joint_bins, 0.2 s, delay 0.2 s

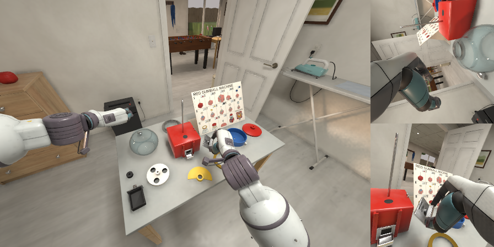R joints 31 25 -22 139 -12 -72 55, 629 -138 897, 53 18 -83, 83 -29 47, 21, tips 22 30 153, 23 85 154, 9 56 78. L joints 136 78 -123 129 6 -31 13, 720 326 1004, 84 32 -44, -37 93 -2, 34, tips 21 -21 153, 22 -95 155, 9 -54 93. Torso joints 419. Base. Head 0 41. Camera 227 0 1379, 75 0 -66, 0 -100 0

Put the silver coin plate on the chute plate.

124 111 123 130 106 122 147 12 128 128 128 128 128 128 128 128 128 128 128 128 128 128 128 128 73 128 128 128 128 128 128 128 128 128 128 128 128 128 128 128
